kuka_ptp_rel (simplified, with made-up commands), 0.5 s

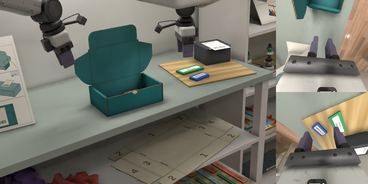R joints 48 55 -83 104 59 -69 -13, 421 -299 115, 0 0 -100, 91 -41 0, 63. L joints 75 52 -109 117 74 -54 -28, 403 198 197, -2 -26 -97, -100 9 -1, 24. Torso joints 566. Base. Camera -766 697 603, 77 -50 -39, -56 -83 -5

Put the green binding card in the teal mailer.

R: PTP_REL {A1 2.14, A2 -1.42, A3 -3.04, A4 -14.61, A5 5.85, A6 7.39, A7 -30.49}
L: PTP_REL {A1 -0.06, A2 0.05, A3 -0.05, A4 -0.05, A5 -0.05, A6 0.05, A7 -0.07}
SET_torso({t1 0.8})
